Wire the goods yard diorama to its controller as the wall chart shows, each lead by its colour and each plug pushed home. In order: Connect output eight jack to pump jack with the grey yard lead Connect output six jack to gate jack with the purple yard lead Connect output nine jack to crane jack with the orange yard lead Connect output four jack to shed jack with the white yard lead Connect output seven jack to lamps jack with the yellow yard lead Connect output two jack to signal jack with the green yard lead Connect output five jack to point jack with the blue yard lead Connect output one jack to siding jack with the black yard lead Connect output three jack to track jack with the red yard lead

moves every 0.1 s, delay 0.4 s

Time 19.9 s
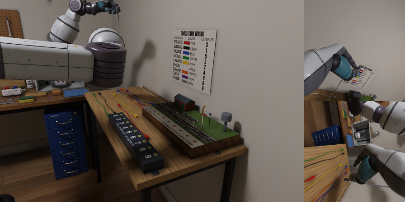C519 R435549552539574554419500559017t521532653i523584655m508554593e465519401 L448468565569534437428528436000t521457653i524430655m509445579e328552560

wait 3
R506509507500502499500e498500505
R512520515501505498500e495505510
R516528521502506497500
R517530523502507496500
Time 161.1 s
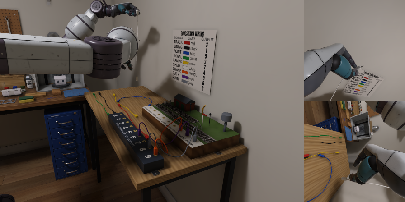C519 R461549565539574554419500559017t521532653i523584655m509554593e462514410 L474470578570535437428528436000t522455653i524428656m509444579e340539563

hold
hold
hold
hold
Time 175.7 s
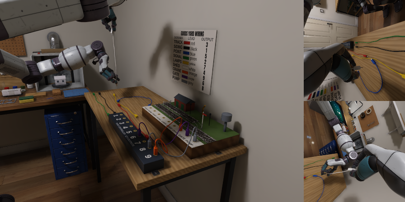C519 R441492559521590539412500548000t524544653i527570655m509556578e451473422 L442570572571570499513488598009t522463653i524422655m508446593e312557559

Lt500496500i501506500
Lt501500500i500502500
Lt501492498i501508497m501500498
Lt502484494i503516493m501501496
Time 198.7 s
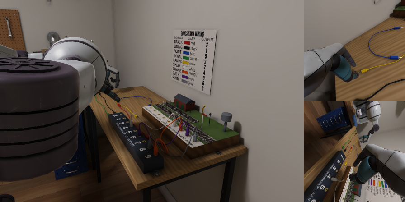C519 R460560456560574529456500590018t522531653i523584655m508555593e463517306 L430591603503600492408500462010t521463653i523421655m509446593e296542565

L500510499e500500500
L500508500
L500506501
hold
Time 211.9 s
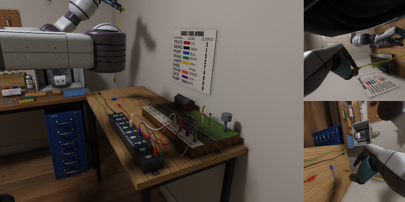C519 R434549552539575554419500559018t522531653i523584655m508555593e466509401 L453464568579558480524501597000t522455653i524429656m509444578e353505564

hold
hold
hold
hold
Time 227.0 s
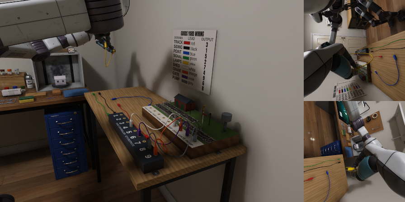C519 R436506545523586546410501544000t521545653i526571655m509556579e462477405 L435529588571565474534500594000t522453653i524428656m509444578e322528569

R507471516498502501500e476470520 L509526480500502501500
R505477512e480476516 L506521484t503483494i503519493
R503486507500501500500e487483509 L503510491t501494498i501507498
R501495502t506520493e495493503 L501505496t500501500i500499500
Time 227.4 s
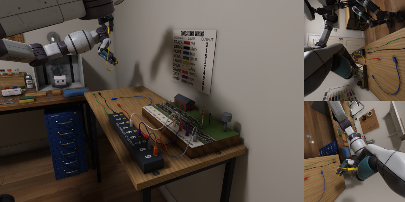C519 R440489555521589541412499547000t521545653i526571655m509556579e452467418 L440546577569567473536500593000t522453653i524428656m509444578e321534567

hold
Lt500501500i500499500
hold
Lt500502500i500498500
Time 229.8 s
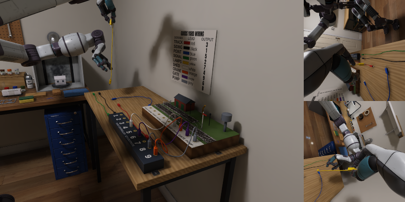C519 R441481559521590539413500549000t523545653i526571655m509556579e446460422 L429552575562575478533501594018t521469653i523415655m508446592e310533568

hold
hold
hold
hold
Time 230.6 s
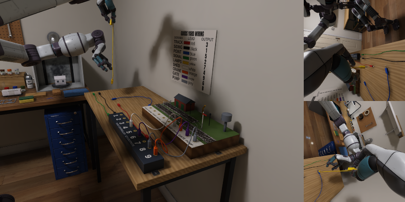C519 R441481559521590539413500548000t523545653i526571655m509556579e446460422 L429552575562575478533501594018t521469653i523415655m508446592e310533568

hold
hold
hold
hold
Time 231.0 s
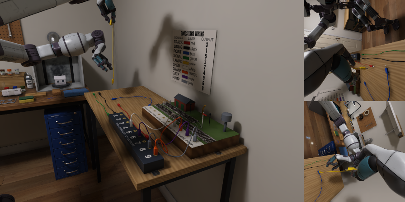C519 R441481559521590539413500549000t523545653i526571655m509556579e446460422 L429552575562575478533501594018t521469653i523415655m508446592e310533568

hold
hold
hold
hold
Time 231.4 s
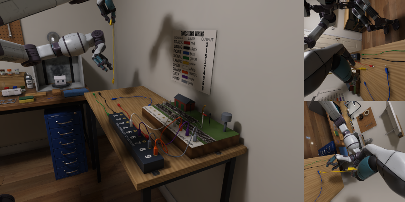C519 R441481559521590539413500549000t523545653i526571655m509556579e446460422 L429552575562575478533501594018t521469653i523415655m508446592e310533568

hold
hold
hold
hold
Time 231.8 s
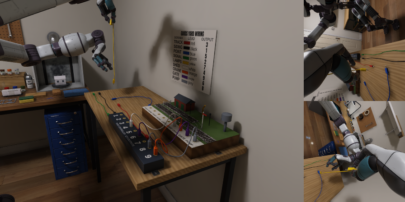C519 R441481559521590539413500549000t523545653i526571655m509556579e446460422 L429552575562575478533501594018t521469653i523415655m508446592e310533568

hold
hold
hold
hold
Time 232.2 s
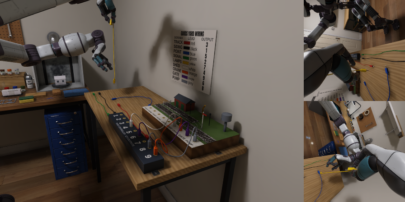C519 R441481559521590539413500549000t523545653i526571655m509556579e446460422 L429552575562575478533501594018t521469653i523415655m508446592e310533568

hold
hold
hold
hold
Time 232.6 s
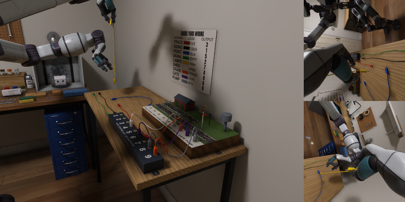C519 R441481559521590539413500549000t523545653i526571655m509556579e446460422 L429552575562575478533501594018t521469653i523415655m508446592e310533568

hold
hold
hold
hold
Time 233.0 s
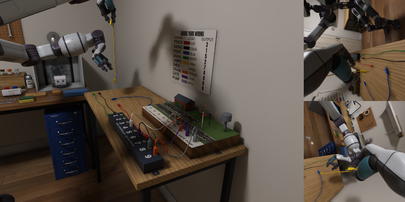C519 R441481559521590539413500549000t523545653i526571655m509556579e446460422 L429552575562575478533501594018t521469653i523415655m508446592e310533568

hold
hold
L501506496505495499500
L503513490511491498500
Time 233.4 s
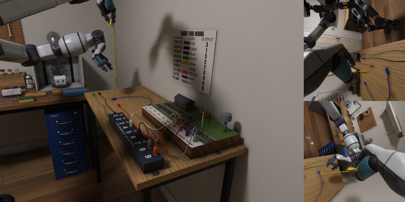C519 R441481559521590539413500549000t523545653i526571655m509556579e446460422 L429552575562575478533501594018t521469653i523415655m508446592e310533568

L503516487513489498500
L503515487514489498500
L503515487514489497500
L504516487513489497500
L506516489513489497500
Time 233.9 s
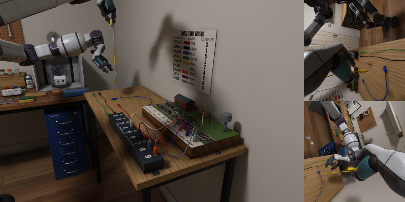C519 R441481559521590539413500548000t523545653i526571655m509556579e446460422 L430555574565576491525490596018t521469653i523415655m508446592e303532568

L508515490512490497500
L512512492509493498500e499498500
L515509495506496499500e508503500
L515506499503498499500
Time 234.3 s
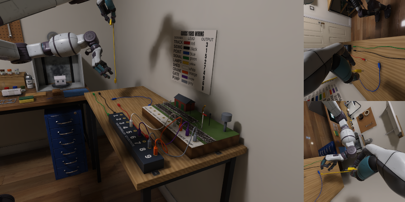C519 R441481559521590539413500548000t523545653i526571655m509556579e446460422 L432562570566573517508471595018t521469653i523415655m508446592e294529568

L512505500
L507502500
hold
L500499500
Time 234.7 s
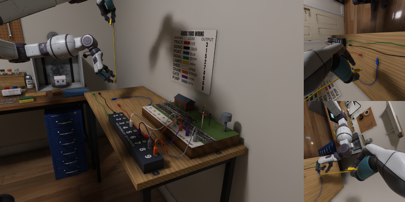C519 R441481559521590539413500549000t523545653i526571655m509556579e446459422 L437566568566569532499459591018t521469653i523415655m508446592e296530568

hold
L500500500
hold
Lt500498500i500501500
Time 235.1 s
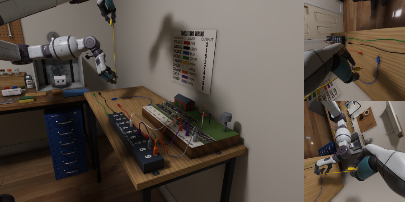C519 R441481559521590539413500549000t523545653i526571655m509556579e446460422 L440567568566568532498459591018t521469653i523415655m508446592e298531568

L501500501t500495500i500505500
L503499502t500495500
Lt500495500i500505500
Lt500495500i500505500
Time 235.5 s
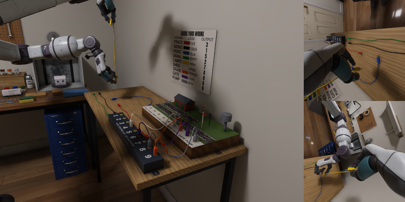C519 R441481559521590539413500549000t523545653i526571655m509556579e446460422 L440567568566568532498459591018t521469653i523415655m508446592e298531568

Lt500496500i501505500
Lt500496500i501505500
Lt500495500i501505500
Lt500495500i500505500
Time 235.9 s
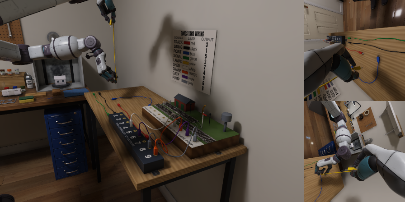C519 R441481559521590539413500549000t523545653i526571655m509556579e446460422 L441567569566568532498459591010t521463653i523420655m508446592e299532568

Lt500495500i500505500
Lt500499500i500501500
Lt501492497i502509497m500500498
Lt502483494i503517494m500500496
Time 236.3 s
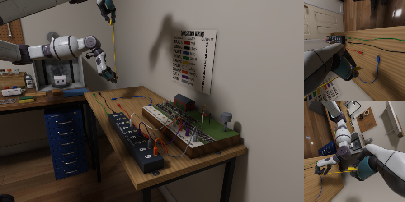C519 R441481559521590539413500549000t523545653i526571655m509556579e446460422 L441567568566568532498459591001t522458653i524426655m508446592e299532568

Lt502478491i504521491
Lt502479492m500500496
Lt502479492i503522491m500500496
Lt503479493m500500496
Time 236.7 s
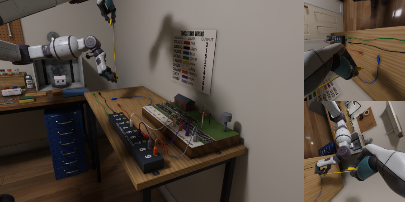C519 R441481559521590539413500549000t523545653i526571655m509556579e446460422 L441567568566568532498459591000t522456653i524428655m508446592e299532568

Lm500500496
hold
R500501498 L501499500t504479493m500500496
R502508487 L504492500499501501500
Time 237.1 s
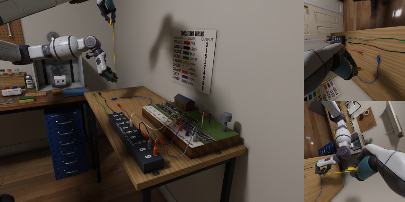C519 R441481559521590539413500549000t523545653i526571655m509556579e446460422 L441567568566568532498459591000t520455652i524429654m508446586e299532568

R504517473501501499500 L509484500498502501500m500500497
R508524461501502499500 L514477499498503501500m500499498
R509527454501502499500e530508447 L516473497497504501500
R509528453502502500500e527507446 L517471497497504502500
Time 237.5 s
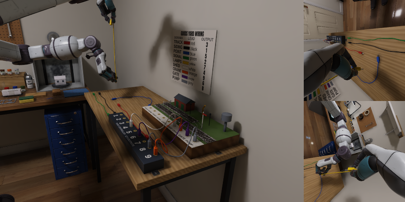C519 R441481558521590539413500548000t523545653i526571655m509556579e448460419 L441566569566568532499459591000t520454653i524429655m509446582e300532568

R507529453502501500500e524509445 L517471497497504502500
R508530453501501500500e521512447 L518472495497504501500
R509529453501501499500e518514447 L519472494497504501500
R510529453501502500500t506520493i503478491e515515449 L520473492497504502500
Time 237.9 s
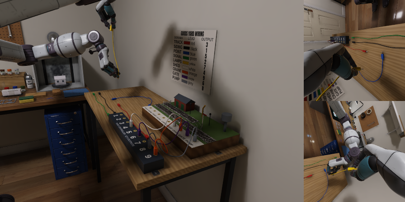C519 R444492542525588540414501551000t523545653i526571655m509556579e460463398 L446556568566571525504463593000t520454653i524429655m509445580e310533568

R510528452501502500500e512514448 L520473490497504502500
R510527452501502499500e509514450 L521473489497504502500
R510528453e506513449 L522474489497504501500
R511528453501501499500e504516450 L523476487497505501500
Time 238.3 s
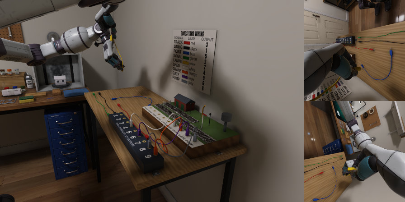C519 R448504522527587542415501553000t523545653i526571655m509556579e468468375 L454544565566573518510468594000t520454653i524429655m509445580e324531568

R512526453501502499500e501515449 L524475486497505502500
R513527452501502499500e499517449 L525476484497505502500e538487491
R513525452501502499500e497517449 L527476481496505502500t505479493i504521492m500499499e537485489
R514522453502502499500i500477490e494518451 L529476474496504501500
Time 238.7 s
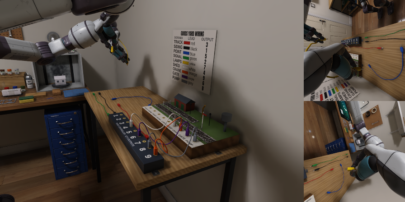C519 R453516502529585543417501555000t524545653i528571655m509556579e471474353 L463533560565575509517473595000t520454653i524429655m509445580e339528566

R514522455501502499500e492519451 L530480465497504501500
R514519457501502500500e491517456 L530481460497504501500t503479492i503522491
R513517460501502500500t503520493i504479492e489513459 L529483458497504501500
R514514464501502499500e488513464 L528483457498503501500
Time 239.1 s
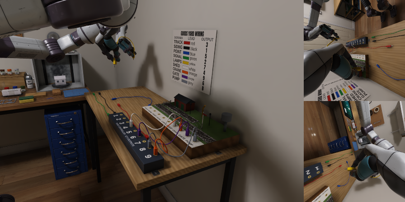C519 R458527482532584544419501558000t524545653i528571655m509556579e470482330 L474523553564577500526480594000t521454653i524429655m509444579e356522561

R513514466e488514466 L527485455498503501500
R513512467501501499500e487513469 L527484454498503500500
R513512468e486510469 L526487454497503501500
R513513469501502499500 L526488454497503501500
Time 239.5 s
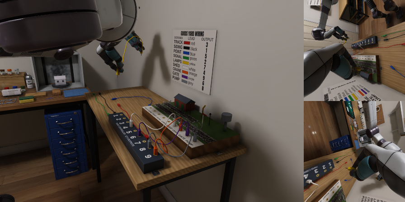C519 R465534464535582545420500560000t525545653i524571655m509556579e466488312 L487515535562578492532484594000t520454653i524428655m509444579e372518554

R513511471 L526486454497503500500
R512512471501501499500t501520493i503478491 L525488453498504501500
R513512471501502499500e484509475 L525488453498504501500e529486472
R514513471501502499500e484508476 L525489452497504501500
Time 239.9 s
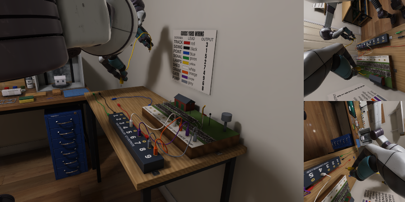C519 R471540450537581546421500562000t525545653i525571655m509556579e460493298 L498509516560579487536488593000t520454653i524428655m509444579e386514544

R514514472501502499500e484509477 L524488453497504501500
R516519472501502499500e483510476 L524490453496505501500
R518522473502504498500e483510479 L523491456495505501500
R516527479503508498500e484511481 L513509472493504500500
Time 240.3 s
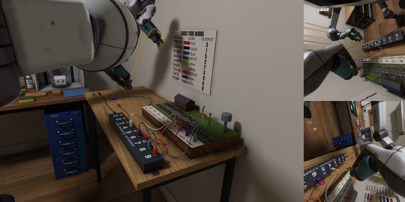C519 R476545438539579547423501564000t524545653i524571655m509556579e453498287 L510504495558579481541492591000t520454653i524428655m509444579e399509532

R512527488504512499500e487507484 L503528490492502499500
R508523496504513499500 L496545503492500498500
R505518500503511499500 L494553505493500498500
R504513500502509499500 L494555502494500498500
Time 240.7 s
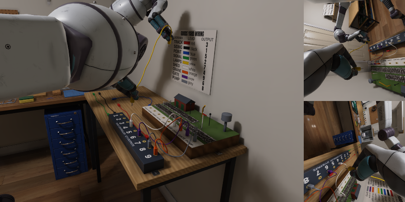C519 R484553426543577547426500568000t524545653i524571655m509556579e446503278 L519500476554579471548499588000t520454653i524428655m509444579e409505519

R503512498502509499500 L495555499495500499500e483542508
R503512497502508499500 L495556498496500499500e483538507
R502511498502508499500 L494555500496500499500e484537504
R502512499502508499500t501520493 L494557502495500499500e484539502
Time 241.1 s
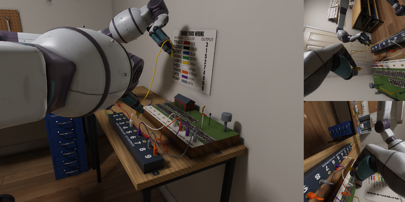C519 R487562424551574543439497579000t524545653i524571655m509556579e444504275 L518519475555574463549507587000t520454653i524428655m509444579e404525523

R503511500503508499500 L495555501495500499500e485536499
R503513500503509499500 L496556500495499499500e485535498
R503513500503510499500 L497553499495499499500
R502515501503511499500 L499548496496500499500
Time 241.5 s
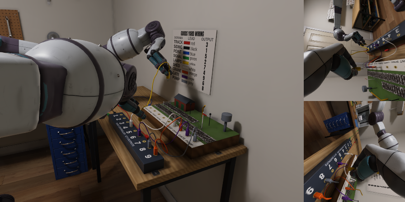C519 R489567423557573538449495586000t524545653i524571655m509556579e443505274 L516543474557571459549511587000t520454653i524428655m509444579e397541525

R502514501503512499500 L501539493497500499500
R502513501503510499500 L504530489
R502510501502506499500 L507522484
R501506501 L507511486
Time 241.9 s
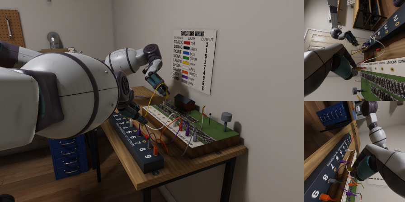C519 R491573423563571533461492592000t523545653i524571655m509556579e443510274 L515566474558567454548517586000t520454653i524428655m509444579e392555523

L503504494
R500501500501500499500
R500500501
hold
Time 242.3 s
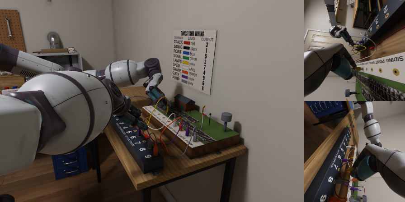C519 R492578423567569527472489595000t523545653i524571655m509556579e442516275 L517578469559566452548519585000t520454653i524428655m509444579e393560518

Rt501520493i504477490
hold
R500502500 L502502496
R500504501 L504505491
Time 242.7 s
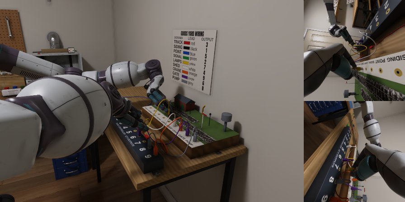C519 R492578423567568528472488595000t523545653i524571655m509556579e442516275 L517578468559566453548518586000t520454653i524428655m509444579e393560518

R501504501 L504505491e504499496
R501502500 L503503496e502498500
L501500500
hold
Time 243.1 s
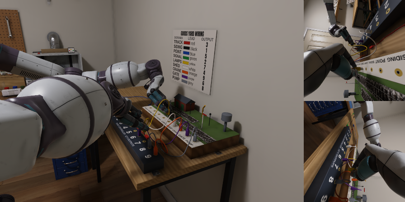C519 R492579423567568528472489595000t521544653i524570655m509556579e442517275 L518579467559566453548518586000t520454653i524428655m509444579e394560517

hold
hold
R499504500 L500501500
R499508500499500501500 L499501500501500500500
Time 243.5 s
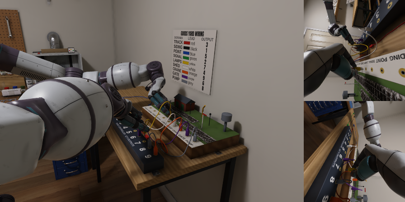C519 R492579424567568528472488595000t521544653i524570655m509556579e442517275 L519580465559566453548518586000t520454653i524428655m509444579e394559517

R499510500 L499501500502500500500
R499509500 L499501500502500499500
R499507500 L499503500
R500505500 L499504499
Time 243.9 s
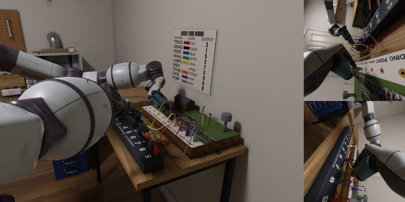C519 R492580424567569528472489595000t521544653i524570655m509556579e443518276 L519580465559566453548518586000t520454653i524428655m509444579e394560517

R500505500 L500505499
R500506500 L501506500
R501506499 L501506500
R501505499 L500504500
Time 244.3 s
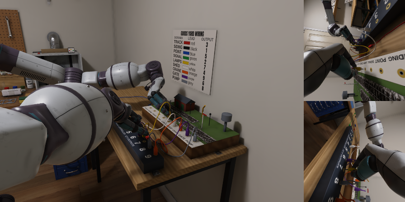C519 R491584424567569528472489595000t521544653i524570655m509556579e443519276 L518581466559566454548516586000t520454653i524428655m509444579e393560517

L500503501
hold
hold
hold
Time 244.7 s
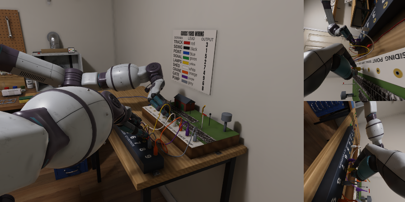C519 R491586424567569528472489595000t521544653i524570655m509556579e443520276 L518583465559566454548516586000t520454653i524428655m509444579e393561516

hold
R501502499501500501500t506529488i506471486 L501501500500500501500t505471488i506530487
Rt506531487i506469485 L501501500500500502500t505469487i506532486
Ri506468485 Li506533485
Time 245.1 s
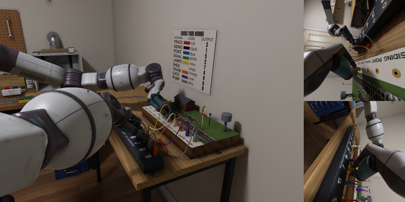C519 R491586424567569528472489595000t520545653i524570655m509556579e443520276 L518583466559566454548516586000t520454653i524428655m509444579e393561516

L501502500
R501503500 Lt506468486
R501504500 L501503501
R501506499 L501505501
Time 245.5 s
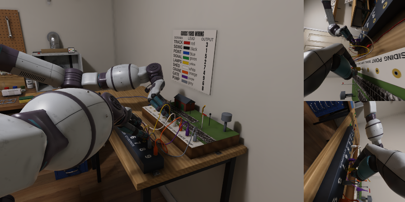C519 R491586423566569528472488595000t521545653i524570654m509556579e442520276 L518583465558567454548517586000t520454653i524429655m509444579e394560516

R501507498 L502507501
R502508498 L502509502
R502509498 L502509502
R502510498 L502510502
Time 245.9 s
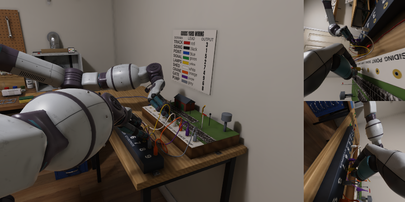C519 R491586424566569529472488595000t521545653i525570655m509556579e442521276 L518583465558567454548517586000t520453652i525429655m509444579e394560516

R502511498 L503511502
R503513498 L504512502
R503513498 L504513501
Rt505531487i506468485
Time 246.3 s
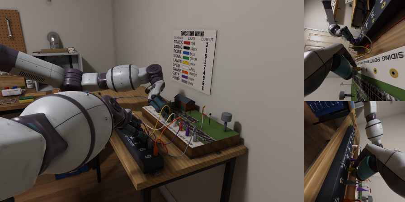C519 R491588423566569529472487595000t520546652i525571655m509556579e442521276 L518585466558567454549517586000t519453652i525428655m509444579e394561515

R502509498
hold
hold
R501504500 L501504499
